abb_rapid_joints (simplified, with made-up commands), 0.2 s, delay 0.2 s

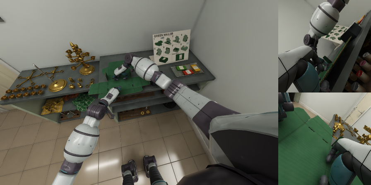R joints 63 15 -46 61 72 -69 -61, 787 9 4, 3 2 -100, 11 99 2, 26, tips 24 25 133, 25 90 135, 8 54 93. L joints 11 24 -23 117 24 -28 -19, 603 54 46, 60 -18 -78, -55 61 -57, 16, tips 25 -32 133, 26 -84 135, 9 -54 93. Torso joints 529. Base. Camera 141 -18 693, 54 -13 -83, -24 -97 0
T_ROB_R: MoveAbsJ [62.7,14.8,-46.4,61.5,72.3,-69.0,-60.7], v10, fine, tool0;
T_ROB_R: g_MoveTo 26.4;
T_ROB_R: Set_thumb [23.5,25.4,133.0];
T_ROB_R: Set_index [24.7,90.4,134.7];
T_ROB_R: Set_middle [8.4,53.8,92.6];
T_ROB_L: MoveAbsJ [11.4,24.2,-22.8,116.7,23.7,-28.2,-18.8], v10, fine, tool0;
T_ROB_L: g_MoveTo 16.4;
T_ROB_L: Set_thumb [24.7,-32.0,133.3];
T_ROB_L: Set_index [25.7,-83.7,134.8];
T_ROB_L: Set_middle [8.5,-53.9,93.2];
Set_torso [528.7];
Set_base [0.0,0.0,0.0];

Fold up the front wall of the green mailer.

T_ROB_R: MoveAbsJ [62.4,14.5,-46.9,60.2,71.7,-68.3,-61.5], v100, fine, tool0;
T_ROB_R: g_MoveTo 31.0;
T_ROB_R: Set_thumb [25.6,23.2,135.1];
T_ROB_R: Set_index [23.7,95.3,138.9];
T_ROB_R: Set_middle [8.5,53.9,92.7];
T_ROB_L: MoveAbsJ [29.7,35.0,-33.6,110.6,46.8,-33.3,-22.1], v400, fine, tool0;
T_ROB_L: g_MoveTo 14.9;
T_ROB_L: Set_thumb [22.8,-34.0,132.3];
T_ROB_L: Set_index [25.6,-83.9,134.8];
T_ROB_L: Set_middle [8.5,-54.0,93.4];
Set_torso [527.2];
Set_base [-0.1,0.0,0.0];
